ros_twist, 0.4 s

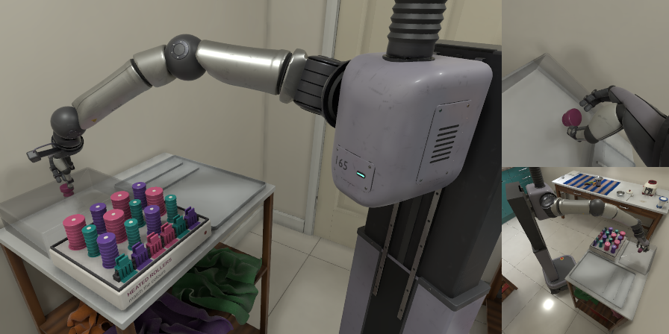R 573 -521 115, 0 0 -100, 38 -93 0, 39, tips 13 13 104, 20 65 106, 5 65 105, -8 34 56. Base. Camera 467 337 521, -39 -80 -45, -90 44 1

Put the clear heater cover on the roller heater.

twist: {linear: {x: 0.001, y: 0.000, z: -0.025}, angular: {x: -0.01, y: -0.01, z: 0.00}}
gripper: {position: 0.028}
thumb: {thumb_x: 0.000, thumb_y: 0.015, thumb_z: 0.000}
index: {index_x: 0.000, index_y: -0.019, index_z: -0.001}
middle: {middle_x: 0.000, middle_y: -0.017, middle_z: 0.000}
ring: {ring_x: 0.000, ring_y: 0.000, ring_z: 0.000}
cmd_vel: {linear: {x: 0.000, y: 0.000}, angular: {z: 0.000}}
